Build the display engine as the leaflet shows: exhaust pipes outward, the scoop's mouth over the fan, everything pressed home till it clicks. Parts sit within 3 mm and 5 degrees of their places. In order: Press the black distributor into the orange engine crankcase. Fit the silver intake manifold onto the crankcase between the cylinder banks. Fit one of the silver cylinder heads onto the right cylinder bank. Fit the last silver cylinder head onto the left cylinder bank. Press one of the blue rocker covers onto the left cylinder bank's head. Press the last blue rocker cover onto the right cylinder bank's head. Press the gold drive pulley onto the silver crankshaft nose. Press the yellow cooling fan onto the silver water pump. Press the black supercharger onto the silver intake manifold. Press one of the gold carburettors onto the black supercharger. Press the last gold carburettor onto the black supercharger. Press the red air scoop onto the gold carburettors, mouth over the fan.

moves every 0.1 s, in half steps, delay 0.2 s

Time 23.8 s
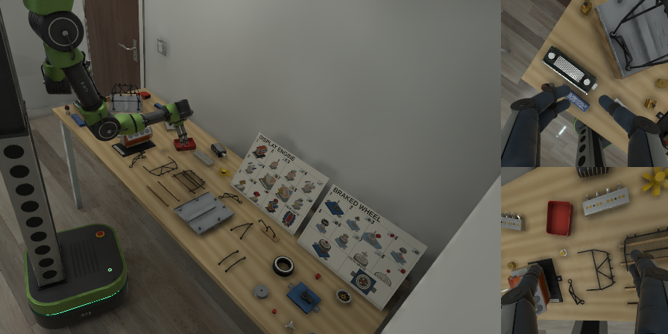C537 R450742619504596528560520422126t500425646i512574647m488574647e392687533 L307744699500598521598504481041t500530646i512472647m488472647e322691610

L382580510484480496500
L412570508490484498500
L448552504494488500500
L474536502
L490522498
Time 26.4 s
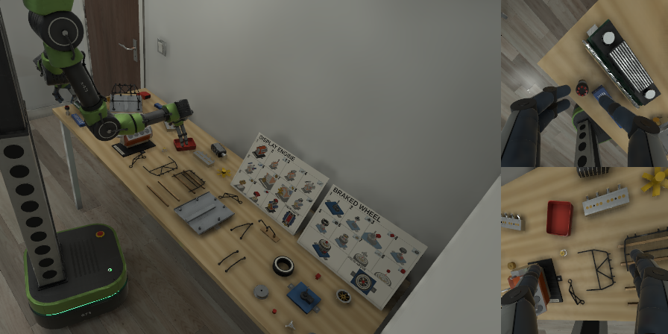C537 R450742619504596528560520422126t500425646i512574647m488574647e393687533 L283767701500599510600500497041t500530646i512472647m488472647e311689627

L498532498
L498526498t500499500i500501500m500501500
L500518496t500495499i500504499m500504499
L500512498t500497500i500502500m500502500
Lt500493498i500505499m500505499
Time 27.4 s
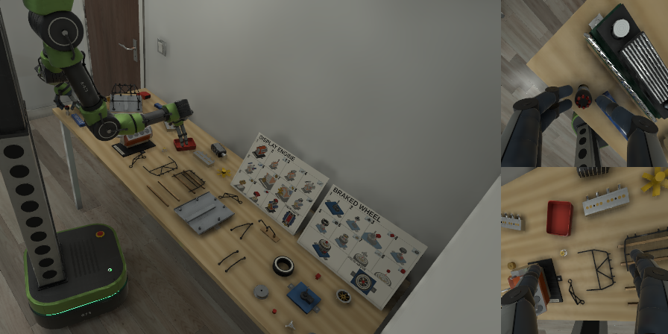C537 R450742619504596528560520422126t500425646i512574647m488574647e393687533 L282776701500599511600500497035t500526645i512475647m488475647e310689629

Lt500495500i500505500m500505500
Lt500497500i500505500m500505500
Lt500498499i500501500m500501500
Lt500492497i500504498m500504498
Lt500486494i500509497m500508497
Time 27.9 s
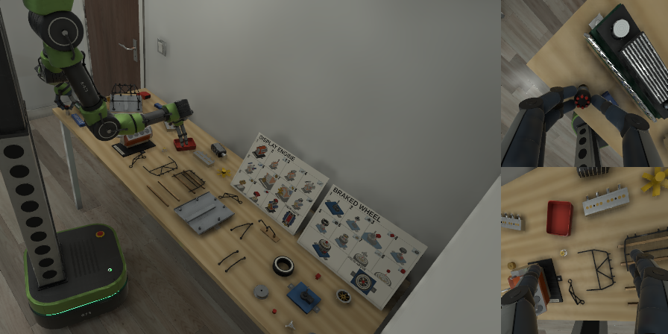C537 R450742619504596528560520422126t500425646i512574647m488574647e393687533 L282776701500599511600500497020t500518646i512481647m488481647e310689629

Lt500484494i500512496m500511496
L498494496t500485494i500513496m500512496
L498486496i500513495
L498476498i500514495m500513496
L500468498
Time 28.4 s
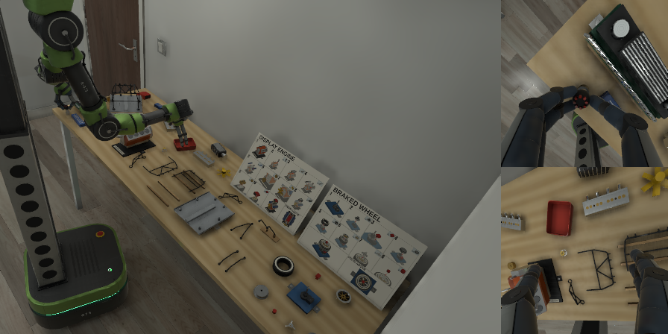C537 R450742619504596528560520422126t500425646i512574647m488574647e393687533 L282775701500599511600500497016t500514644i512481646m488482646e310689629

L500462498
L500458496
L498462498
L498470498
hold
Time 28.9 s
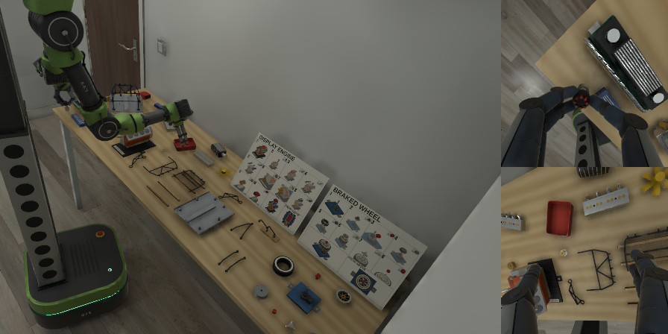C537 R450742619504596528560520422126t500425646i512574647m488574647e393687533 L282768701500599511600500497015t500514644i512482646m488483646e311689626

L500492498t500487495i500512496m500511496
hold
hold
L514486496
L532474494
L558456492
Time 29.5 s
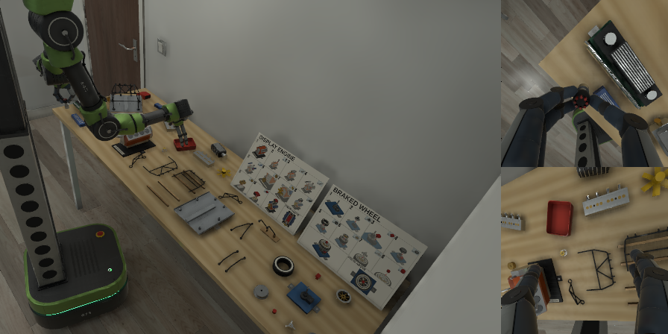C537 R450742619504596528560520422126t500425646i512574647m488574647e393687533 L282766701500599511600500497015t500514644i512482646m488482646e312689626

L576444492500500502500t500488495
L594430490498500502500
L604422490
L610418490498502500500
L612418490
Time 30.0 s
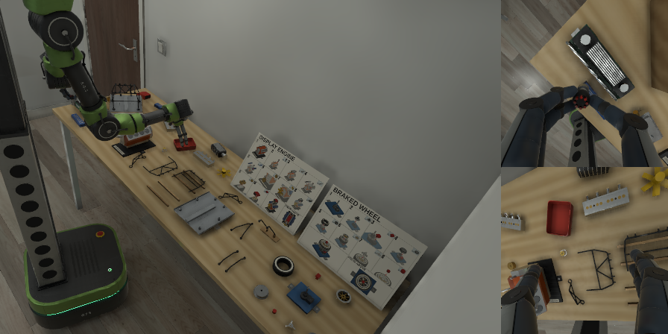C537 R450742619504596528560520422126t500425646i512574647m488574647e393687533 L297755700499599510600502497015t500514644i512482646m488482646e319691616

L606422490498502500500
L598428490
L582440492
L566452494500500500500
L542468496
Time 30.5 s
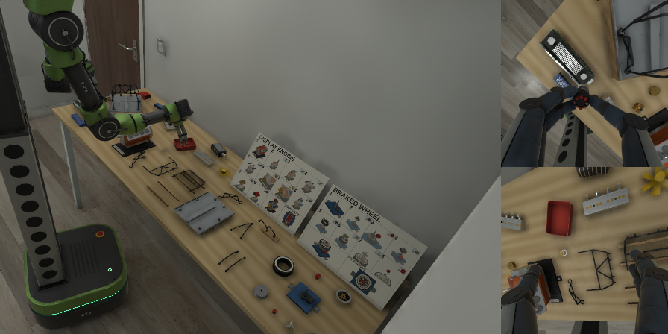C537 R450742619504596528560520422126t500425646i512574647m488574647e392687533 L320738698498600509600503496015t500514644i512482646m488482646e321691609

L524480496
L510490498
hold
L500498498
hold
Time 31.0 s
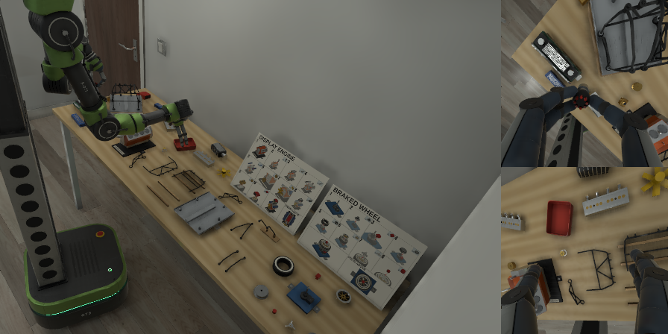C537 R450742619504596528560520422126t500425646i512574647m488574647e392687533 L328732697497600509600503496015t500514644i512482646m488482646e321690609

hold
B500496499
B501485494
B502469488
B502455484
B502447481
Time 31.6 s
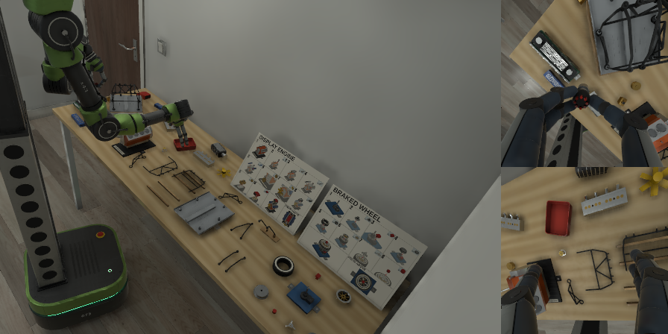C537 R451742617505596527559519422126t500425646i512574647m488574647e394687530 L330733696498600508600502495015t500514644i512482646m488482646e323690607

B502444479
B502448481
B501458485
B501474490
B500490495
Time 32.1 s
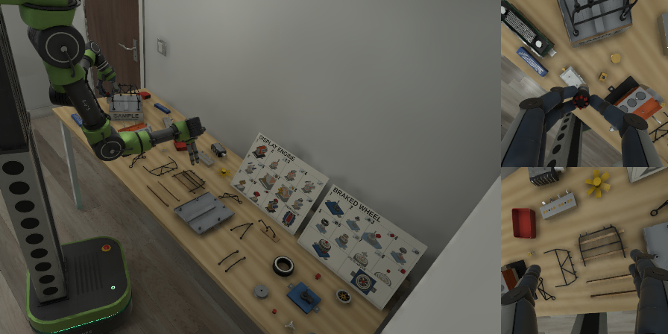C537 R470742581506596528553521418126t500425646i512574647m488574647e406687499 L356731668498600510599503488015t500514644i512482646m488482646e342690580

Lt500489496i500513495
hold
hold
hold
hold
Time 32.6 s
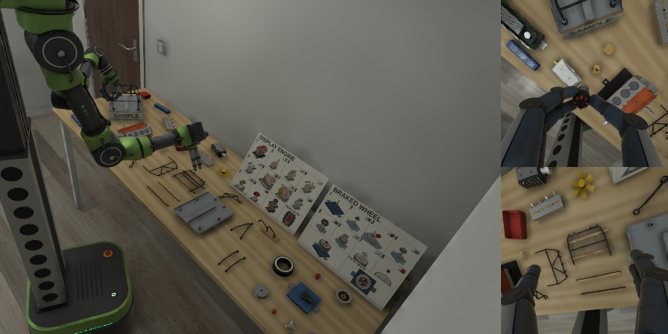C537 R471742578507596527552519417126t500425646i512574647m488574647e407687496 L358733667499600509599502487015t500515645i512482646m488483646e343690578

hold
hold
hold
hold
hold
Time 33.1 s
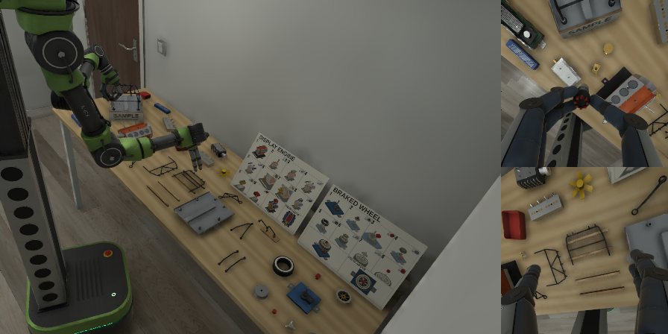C537 R472742576507596528552520417126t500425646i512574647m488574647e407687496 L359732665498600509599503487015t500515645i512482646m488483646e343690578

hold
L504498494
L520498492
L542500490
L574504484500502502500
